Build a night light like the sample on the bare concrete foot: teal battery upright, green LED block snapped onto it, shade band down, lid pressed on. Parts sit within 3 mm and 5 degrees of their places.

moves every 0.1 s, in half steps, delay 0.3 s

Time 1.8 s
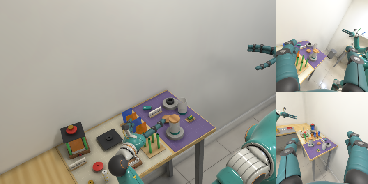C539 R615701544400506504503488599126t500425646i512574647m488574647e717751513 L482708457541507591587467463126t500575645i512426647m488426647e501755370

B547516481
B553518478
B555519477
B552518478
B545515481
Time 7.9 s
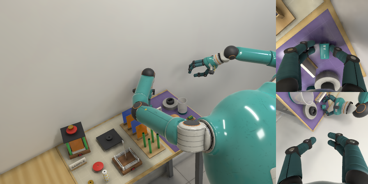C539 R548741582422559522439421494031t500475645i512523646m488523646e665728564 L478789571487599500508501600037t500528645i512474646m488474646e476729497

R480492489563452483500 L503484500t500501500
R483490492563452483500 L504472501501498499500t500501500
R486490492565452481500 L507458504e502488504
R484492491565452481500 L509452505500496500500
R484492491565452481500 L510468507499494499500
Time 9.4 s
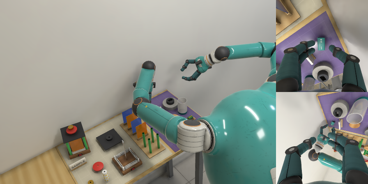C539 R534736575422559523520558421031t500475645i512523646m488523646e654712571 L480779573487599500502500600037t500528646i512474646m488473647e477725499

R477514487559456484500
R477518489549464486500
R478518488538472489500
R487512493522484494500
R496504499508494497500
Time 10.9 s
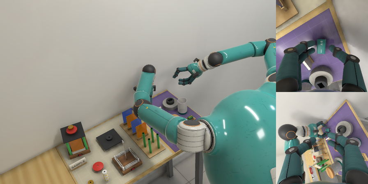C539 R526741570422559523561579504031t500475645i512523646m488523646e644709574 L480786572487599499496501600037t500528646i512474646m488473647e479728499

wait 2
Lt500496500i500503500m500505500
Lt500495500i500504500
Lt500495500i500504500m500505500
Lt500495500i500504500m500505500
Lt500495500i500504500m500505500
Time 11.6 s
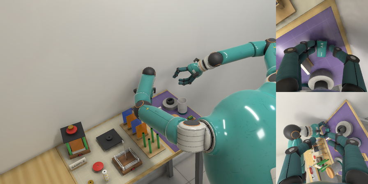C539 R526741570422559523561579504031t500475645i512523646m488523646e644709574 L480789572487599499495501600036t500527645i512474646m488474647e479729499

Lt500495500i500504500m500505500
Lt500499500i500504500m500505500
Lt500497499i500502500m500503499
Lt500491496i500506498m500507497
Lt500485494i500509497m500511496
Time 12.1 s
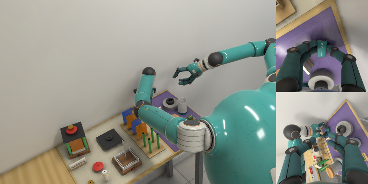C539 R526741570422559523561579504031t500475645i512523646m488523646e644709574 L480789572488599499495501600023t500520646i512480647m488480647e479729499

L500496500t500484494i500510496m500511496
R500500497499498501500 L503480500501506496500i500511496m500512496
R498500496500498503500 L507462501502512489500
L517444502504518481500
L530432503505524474500
L543424504506530470500
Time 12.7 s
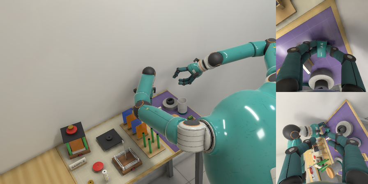C539 R526741570422558523561579504031t500475645i512523646m488523646e644709574 L480788572489599499497500600021t500518645i512480646m488481646e478729498

L551420504509536467500
L561418505513538466500
L565422507516538466500
L568430506520538464500
L568438506522536465500
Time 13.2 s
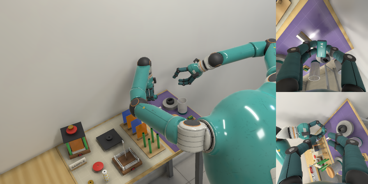C539 R525741570421558523560580505031t500475645i512523646m488523646e645709574 L490769573513599505521492598021t500518645i512480646m488481646e475723497

L558458505520530470500
L544476506518524475500
L524490504511514486500
hold
hold
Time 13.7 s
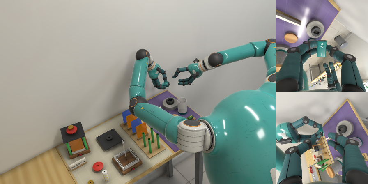C539 R525741570421558523560580505031t500475645i512523646m488523646e645709574 L508751575545588512545466583021t500518645i512480646m488481646e474722497

L501500499499500499500
hold
R497502500 L500500500
R485510505500498497500
R471518508501498496500
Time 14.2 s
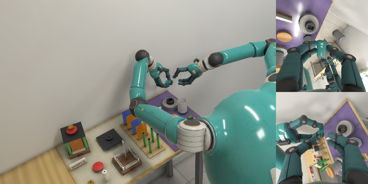C539 R525741570421558523560580505031t500475645i512523646m488523646e645709574 L511750575552585513547459578021t500518645i512480646m488481646e475723497

R466520510
R469522509
R476518508 L500500500
R482514505
R489508503
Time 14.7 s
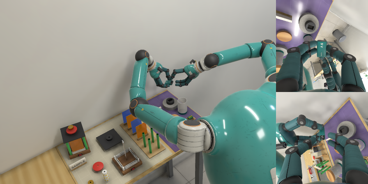C539 R520744571422559522561579506031t500475645i512523646m488523646e639711575 L511750575552584513547459578021t500518645i512480646m488481646e475723497

hold
hold
hold
Rt500504500i500496500m500496500
hold
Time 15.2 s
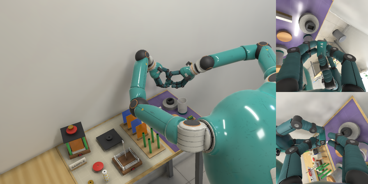C539 R516747572422559522561579506031t500475645i512523646m488523646e635714575 L511750576552585513547459578021t500518645i512480646m488481646e475723497

Ri500496500m500496500
Rt500504500i500496500m500496500
Rt500504500i500496500m500496500
Ri500496500m500496500
Rt500504500i500496500m500496500
Rt500504500i500496500m500496500
Ri500501500m500501500
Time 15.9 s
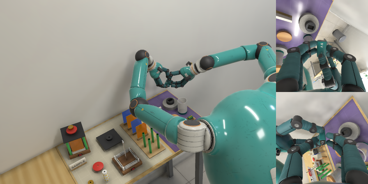C539 R516747572422559522561579506020t500481645i512518646m488518646e635714575 L511750576552584513547459578021t500518645i512480646m488481646e475723497

Rt500503499i500497499m500497499
Rt500512495i500489496m500489496
R500500500t500521489i500481492m500481492
Rt500523487i500480491m500479491
Rt500523487i500480491
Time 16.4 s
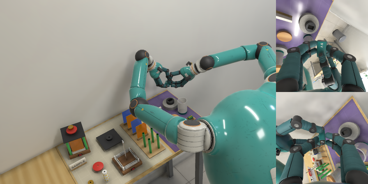C539 R516747572422559522561579506015t500485645i512516647m488517647e635714575 L511750576552584513547459578021t500518645i512480646m488481646e475723497

Rt500523488
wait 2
Lt500493498i500506498m500506498
L499500499t500501500i500501500m500501500
L497498500t500501500i500498500m500498500
L496496499t500502500i500497500m500497500
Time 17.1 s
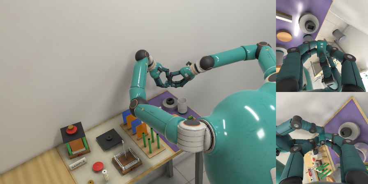C539 R516747572422559522561579506011t500487644i512514646m488514646e635714575 L511750575552585513547459578021t500519645i512480646m488481646e475723497

L490488496t500503500i500496500m500496500
R503502500499500499500 L480480492t500507500i500494500m500494500e493496496
R513506507487504496500 L467476485i500496500
R522514512476508494500 L453480477i500497500
R520520514464514488500 L438488469
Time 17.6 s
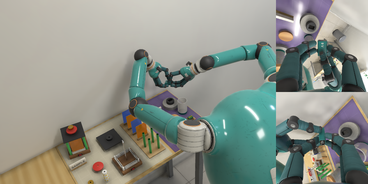C539 R516747572422559522561579506011t500487644i512514646m488514646e635714575 L510748575552584513547459578028t500522646i512477646m488477647e474723497

R513530512454518484500 L428500463
R502534510446524479500 L427510461
R492538509441530475500 L434518462
R483540506440534471500 L447522469
R477544504441536466500 L458520477
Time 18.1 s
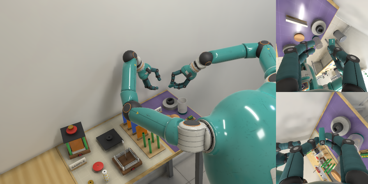C539 R520753575431571510568569475011t500487644i512514646m488514646e636712575 L494745567552584513547459578037t500528646i512473646m488473647e467722491

R476542502447536463500 L478512488
R476540502454536465500 L493504496
R482536502464530469500
R489528500474524475500
R494516500485514486500
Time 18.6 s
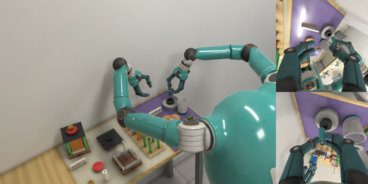C539 R516764575454588485565521427011t500487644i512514646m488514646e619715575 L484749561552584513547459578037t500528646i512473646m488473647e461724483

hold
hold
hold
R500502500501500499500
R499508501498498496500
R499510501
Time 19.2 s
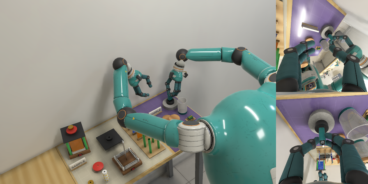C539 R514769575465590475555499417011t500487644i512514646m488514646e608717573 L484749561552584513547459578037t500528646i512473646m488473647e461724483

R499510499499500499500
R500510500
R500510500
R500510500
R500510500
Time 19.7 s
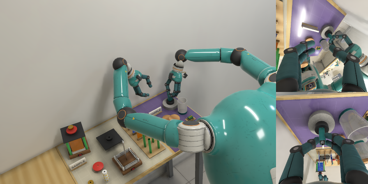C539 R514771575467591474556497417011t500487644i512514646m488514646e606718573 L483749561552584513547459578037t500528646i512473646m488473647e461724483

R501510501e500498500
R500510500
R500508500
R500512500t500522489m500479491
R500508500
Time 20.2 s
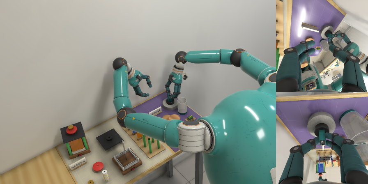C539 R514774575467591474556497417011t500487644i512514646m488514646e606719573 L484749561552584513547459578037t500528646i512473646m488473647e461724483

R500504500
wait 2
Rt500512495i500489496m500488496
R501502501t500501500i500499500m500499500
R501500501t500499500i500501500m500501500
R503496500t500498500i500503500m500502500
R506482503500506497500t500497500i500503500m500503500
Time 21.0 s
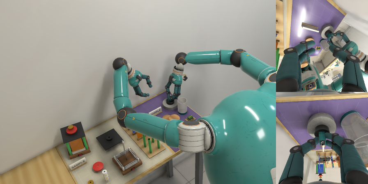C539 R514775575467591474556497417012t500486644i512515646m488515646e606719573 L484749561552584513547459578037t500528646i512473646m488473647e461724483

R511466502500514494500t500493500i500507500m500507500
R520446497500528492500t500489500i500509500m500510500
R526436486498540490500i500508500
R536438471500556489500t500494501e544444511
R544452453500570486500e544442509
R546472439498578487500e537452505
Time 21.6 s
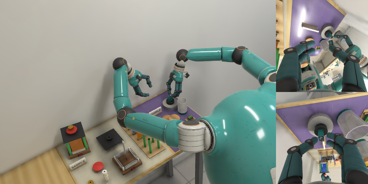C539 R516769575468592478546495411026t500478645i512522646m488522647e609715574 L484749561552584513547459578037t500528646i512473646m488473647e461724483

R543490434498580490500i500501500
R540506431500580494500
R538516431500580497500
R535530431500578500500
R532538434501576501500
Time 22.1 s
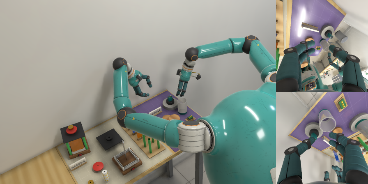C539 R527758563470595498484493402037t500472646i512526646m488527647e619702576 L484749561552584513547459578037t500528646i512473646m488473647e461724483

R528548441503576506500
R522554447505574510500
R514558461503564511500
R506554479502550510500e463542490
R503536491502530507500
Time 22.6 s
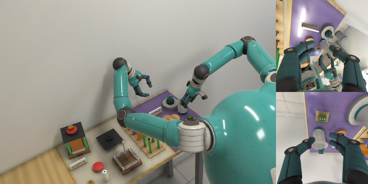C539 R537767546476595521423494437038t500472646i512527646m488527647e613704575 L484749561552584513547459578037t500528646i512473646m488473647e461724483

hold
R501502499500502500500
R500500500
hold
R499516504499500499500
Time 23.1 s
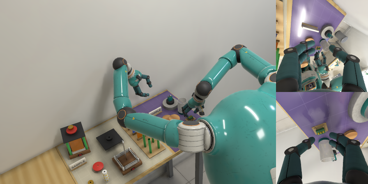C539 R539778541479592532405489470038t500472646i512527646m488527647e605713573 L483749561552584513547459578037t500528646i512473646m488473647e461724483

R499536510500502497500
R498540511500502497500
R496532510
R499520507
R500508503
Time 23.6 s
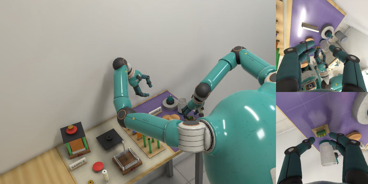C539 R539783542480593532405490471038t500472646i512527646m488527647e605715573 L484749561552584513547459578037t500528646i512473646m488473647e461724483

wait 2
Rt500506500i500495500m500495500
hold
Rt500506500m500495500
Rt500506500i500495500m500495500
Rt500506500i500495500m500495500
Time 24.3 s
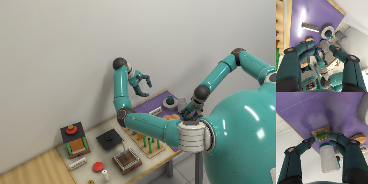C539 R538786543481593532405490471036t500473646i512526646m488526647e606718573 L484749561552584513547459578037t500528646i512473646m488473647e461724483

Rt500506500m500495500
Rt500500499i500501500m500495500
Rt500499499i500500499m500495500
Rm500495500
Rm500495500
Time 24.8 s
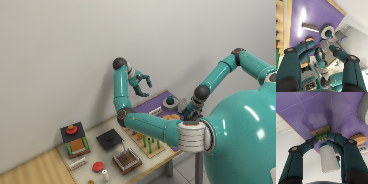C539 R538786543481593532405490471023t500481646i512522647m488519647e606718573 L484749561552584513547459578037t500528646i512473646m488473647e461724483

Rm500495500
Rm500495500
Ri500501500m500494500
Rm500494500
Rt500503499i500498500m500498499
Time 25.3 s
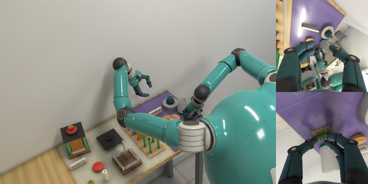C539 R538786543481593532405490471020t500480645i512522646m488512647e606718573 L484749561552584513547459578037t500528646i512473646m488473647e461724483

Rt500511496i500491498m500493496
Rt500519493i500485496m500489494
Rt500520491i500483494m500487493
R500492500t500518492i500481493m500491495
R499472499i500479493m500495498
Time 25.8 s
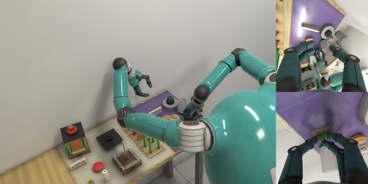C539 R538786543481593532405490471015t500482645i512522646m488505646e606718573 L484749561552584513547459578037t500528646i512473646m488473647e461724483

R496450502t500513495i500482494m500501501
R495432506t500511496i500483495m500503502
R490420513
R482410525e506438503
R471412539e506438500
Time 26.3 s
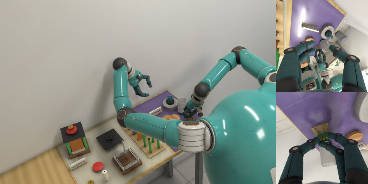C539 R538780543480593532405490470008t500485644i512523647m488497642e606714573 L484749561552584513547459578037t500528646i512473646m488473647e461724483

R458428556
R447452571
R439488580
R437516581
R444536577t500513494i500481493m500500501
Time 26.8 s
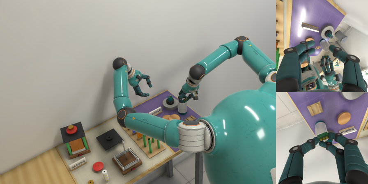C539 R532758552480593532405490470009t500485644i512523647m488498643e607700573 L484749561552584513547459578037t500528646i512473646m488473647e461724483

R452548565t500515493i500479492m500499500
R465552549t500517492i500477491m500497499
R477542530503498503500m500498499
R490522513t500517492m500498499
Ri500476491
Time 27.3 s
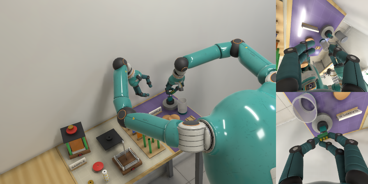C539 R517762572481593531405490471008t500485644i512523647m488498643e601705572 L484749561552584513547459578037t500528646i512473646m488473647e461724483

hold
hold
R501504499497500503500
R503506500495502509500
R506510500492502512500
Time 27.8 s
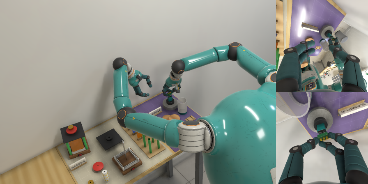C539 R514767576480593532405489470008t500486644i512523647m488498643e599708571 L484749561552584513547459578037t500528646i512473646m488473647e461724483

R506510500493502510500e521504506
R503508500m500499500
R500508500
R500510500
R500510500
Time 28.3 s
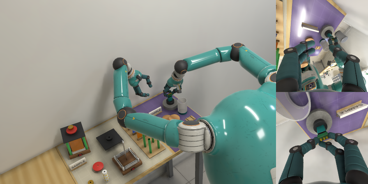C539 R514769576474592528406482472008t500486644i512523647m488498643e603710573 L484749561552584513547459578037t500528646i512473646m488473647e461724483

R500512500
R500512500
R500500500500500500500
hold
hold
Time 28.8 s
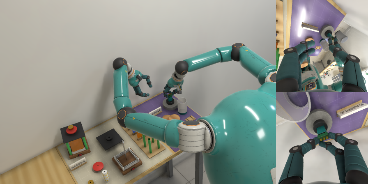C539 R514770576473592528406481472007t500486644i512523647m488498643e604710573 L484749561552584513547459578037t500528646i512473646m488473647e461724483

hold
Ri500475490m500500501
hold
Rt500516493i500476490
R501502499499500499500t500508497i500488496
R501500499t500499500i500500501m500500499
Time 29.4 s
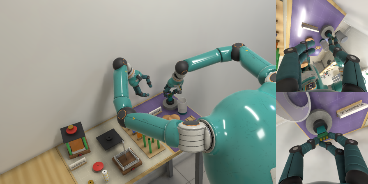C539 R514770576473592528406481472008t500486644i512523647m488498643e604710573 L484749561552584513547459578037t500528646i512473646m488473647e461724483

Rt500498500i500502500m500502500
R501498499t500497500i500503500m500504500
Rt500497500i500503500m500505501
Rt500491500i500508499m500517502
R503490494503494500500t500483501i500515500m500535503
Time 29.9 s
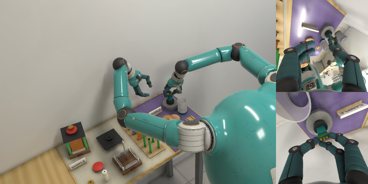C539 R514770576473592527406481472011t500483644i512525647m488498643e604710573 L484749561552584513547459578037t500528646i512473646m488473647e461724483

R510476490506484497500t500476501i500521499m500540502
R522466477510468495500t500482501i500515500m500528502
R538462459515452492500i500506499m500515500
R553470443520442491500i500498500
R565484434521436489500i500496500m500502500
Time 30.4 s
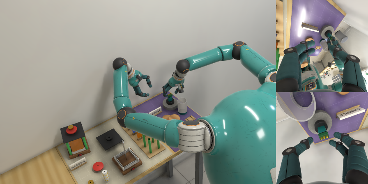C539 R515767575473592528407483466048t500468645i512539647m488527646e605708573 L483749561552584513547459578037t500528646i512473646m488473647e461724483

R558502439518448492500
R544516451510470495500
R526520470503488497500e510500501
R510510490
hold
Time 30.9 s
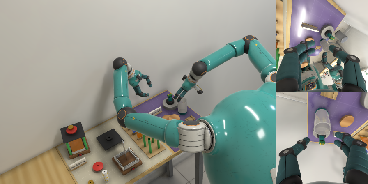C539 R530762559464589528437499423068t500457646i512543647m488542646e617702575 L484749561552584513547459578037t500528646i512473646m488473647e461724483

hold
R500504500
R497518503
R495530506
R492534509501500501500
